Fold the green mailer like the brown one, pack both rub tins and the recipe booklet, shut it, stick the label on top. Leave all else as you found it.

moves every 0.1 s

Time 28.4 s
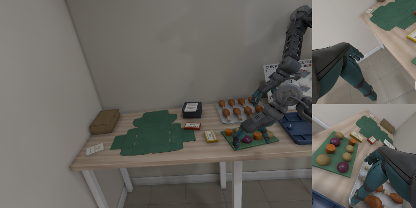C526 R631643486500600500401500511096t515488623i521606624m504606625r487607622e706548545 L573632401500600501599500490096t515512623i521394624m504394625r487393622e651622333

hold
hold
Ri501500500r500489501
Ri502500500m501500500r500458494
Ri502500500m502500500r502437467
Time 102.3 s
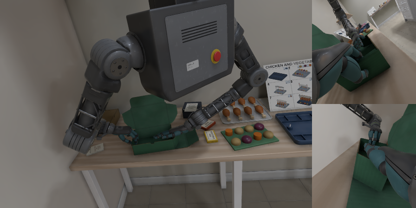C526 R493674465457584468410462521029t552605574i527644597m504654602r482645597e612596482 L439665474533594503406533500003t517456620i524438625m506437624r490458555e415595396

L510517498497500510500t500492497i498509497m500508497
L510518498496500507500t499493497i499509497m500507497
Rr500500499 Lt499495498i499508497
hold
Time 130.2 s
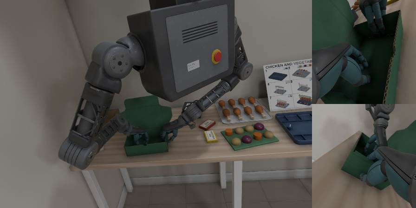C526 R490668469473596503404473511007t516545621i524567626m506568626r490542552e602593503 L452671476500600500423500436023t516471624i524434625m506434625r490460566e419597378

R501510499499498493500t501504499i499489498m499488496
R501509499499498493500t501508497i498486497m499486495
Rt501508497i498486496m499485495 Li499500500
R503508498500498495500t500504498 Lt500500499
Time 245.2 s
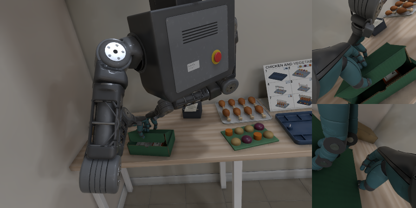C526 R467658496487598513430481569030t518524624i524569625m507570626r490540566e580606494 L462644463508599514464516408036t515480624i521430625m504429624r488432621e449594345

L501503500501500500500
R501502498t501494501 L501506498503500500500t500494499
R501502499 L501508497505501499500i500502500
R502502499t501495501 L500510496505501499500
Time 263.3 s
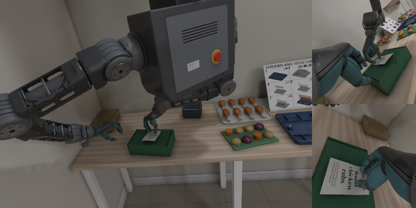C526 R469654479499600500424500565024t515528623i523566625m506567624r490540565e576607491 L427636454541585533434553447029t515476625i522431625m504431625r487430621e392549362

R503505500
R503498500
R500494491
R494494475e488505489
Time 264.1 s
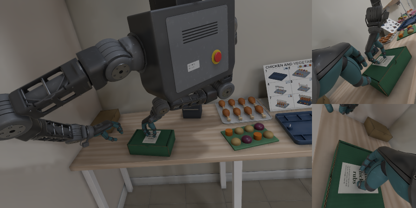C526 R467654471500600500424500565029t515524624i523568625m506569625r490540566e573609487 L427636454541585533434553447029t515476625i522431625m504431625r487430621e392549362

R500508499
hold
R501504499i501502501
R501498500t501501501
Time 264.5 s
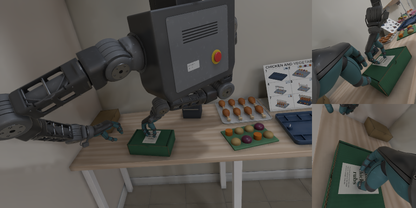C526 R467654471500600500424500565030t514524624i523568625m506569625r490540566e572609487 L427636454541585533434553447029t515476625i522431625m504431625r487430621e392549362

R499495491
R494494475
R492498470
R494503482i500500499
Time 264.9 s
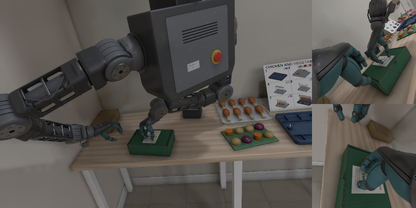C526 R465652462500600500424500565030t515524625i524570626m506569625r490540566e569610483 L427636454541585533434553447029t515476625i522431625m504431625r487430621e392549362

R499508496
R501509501
R500508500
hold
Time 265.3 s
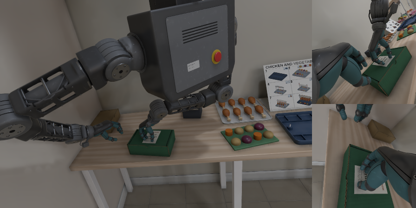C526 R464654462500600500424500565031t513524625i524570625m506569625r490540566e569610481 L427636454541585533434553447029t515476625i522431625m504431625r487430621e392549362

hold
Rt502501499
hold
Rt503501500i499499501
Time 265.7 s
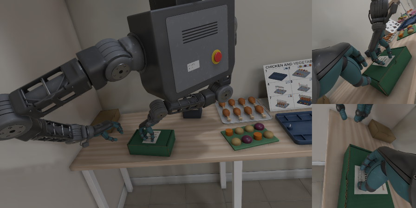C526 R464654462500600500424500565031t513523624i524569625m506569625r490540566e568610481 L427636454541585533434553447029t515476625i522431625m504431625r487430621e392549362

Rt503502500
R504497500t503487501i499515501m500516501e501499503 Lt500512500i499488500m500488500r500488500
R507479499501501500500t504471499i500530499m500526500e500499504 Lt500524500i499476500m500476500r500481501
R514465497502504501500t501473499i500531498m500523500 Lt500524500i500476500m500478500r501482501
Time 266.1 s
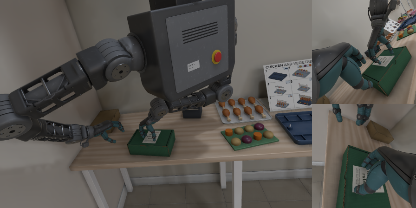C526 R466648462499600501424499565071t517504625i523591626m506589626r490540566e569610482 L427636454541585533434553447063t515492625i521413626m504414626r487415622e392549362

R525464493503508503500t499487499i500514498 Lm500485500r500484499
R536471489504510504500t498498500i500501500 Lr500491499
R540473487504511504500i500496501
R540473488504511504500e523499491
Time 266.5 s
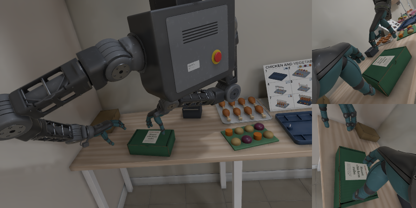C526 R480636457494600506435492575084t515497624i523597625m506596625r490540566e577610479 L427636454541585533434553447083t515502625i521404625m504404626r487404622e392549362

R539473488505511504500t500501500e522498489
R531480491504509503500e520498485
R516490494
hold
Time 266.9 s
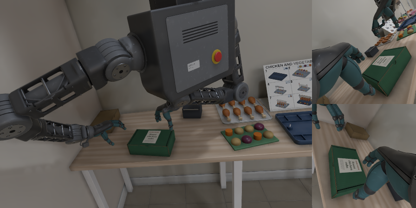C526 R490629454491599511443486581083t515498624i523596625m506596625r490540566e585610474 L427636454541585533434553447083t515502625i521404625m504404626r487404622e392549362

hold
hold
hold
hold
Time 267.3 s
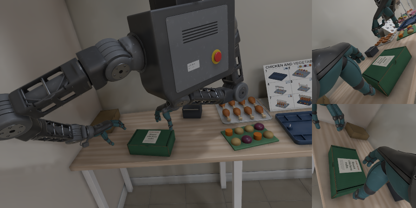C526 R490629454492599511442486581083t515498624i523596625m506596625r490540566e584610474 L427636454541585533434553447083t515502625i521404625m504404626r487404622e392549362

hold
hold
hold
hold
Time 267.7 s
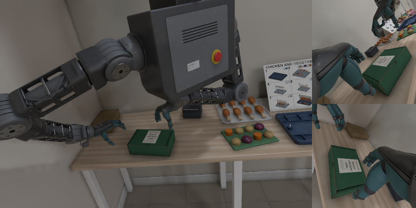C526 R490629454492599511442486581083t515498624i523596625m506596625r490540566e584610474 L427636454541585533434553447083t515502625i521404625m504404626r487404622e392549362

done
